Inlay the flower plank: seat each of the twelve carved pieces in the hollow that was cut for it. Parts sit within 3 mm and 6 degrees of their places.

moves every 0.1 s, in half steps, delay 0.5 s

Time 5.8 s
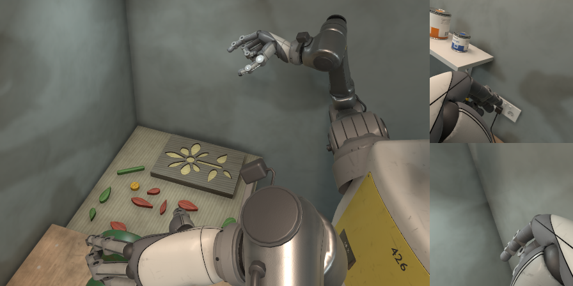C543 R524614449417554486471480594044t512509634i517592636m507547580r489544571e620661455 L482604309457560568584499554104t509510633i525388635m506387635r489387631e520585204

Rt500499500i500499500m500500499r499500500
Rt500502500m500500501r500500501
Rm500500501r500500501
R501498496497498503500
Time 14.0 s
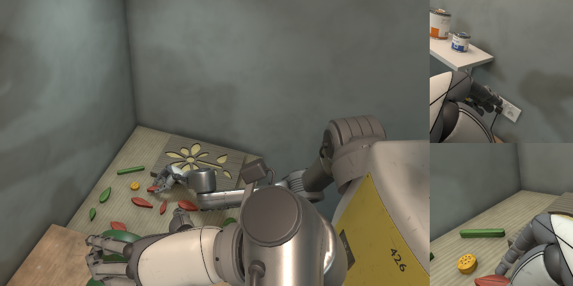C543 R465750444432572483477501597009t515531634i517566636m507547574r489544565e592704416 L482604309457560568584499554104t509510633i525388635m506387635r489387631e520584205

R559498535499562492500t501512497r500501499e469524441
R558498537499564492500t501512497e456520447
R558498540498564490500t501512497e450514454
R558502540498564490500t501512497e443510462
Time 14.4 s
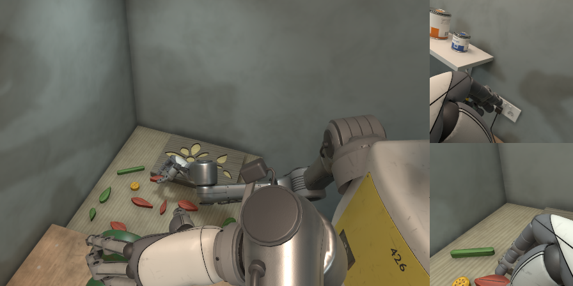C543 R469739448432574494492501600009t515532634i517566636m507548570r489545561e593705416 L482604309457560567584499554104t509510633i525388635m506387635r489387631e520584205

R558506540497564492500t501512497e438506471
R557510541497564492500t501511497e435502478
R554512539495562493500t501511497e435498486
R546514532495552493500t501512497
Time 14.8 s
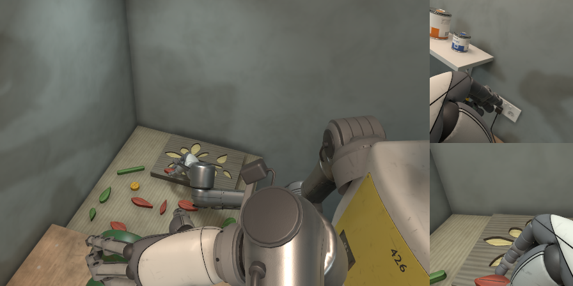C543 R481738456440577521534501594010t515532634i517566636m507548568r489546560e588709405 L482604309457560568584499554104t509510633i525388635m506387635r489387631e520584205

R536516526497542495500t501512497
R524512518498526496500t500511497
R513508509498514499500t500511497
Rt500511497
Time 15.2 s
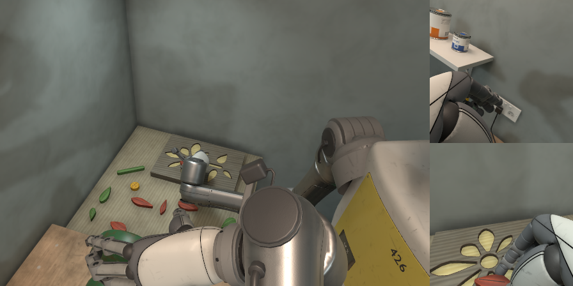C543 R494740466458581541571501570010t515532634i517566636m507548568r489546560e578711398 L482604309457560568584499554104t509510633i525388635m506387635r489387631e520584205

Rt500512497
Rt500512497
Rt500511497
Rt500511497
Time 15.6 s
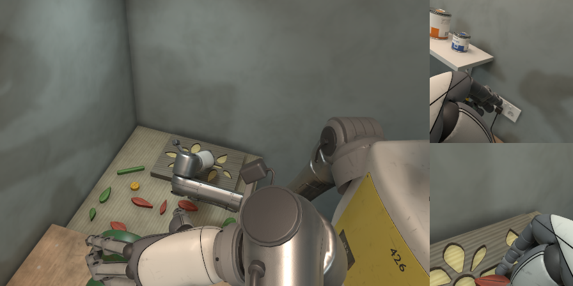C543 R502743472475583549589500546010t515532634i517566636m507548568r489546560e569710398 L481604309457560567584499554104t509510633i525388635m506387635r489387631e520584205

Rt500511497
Rt500512497
Rt500512497
Rt500511497
Rt500511497
Rt500511497
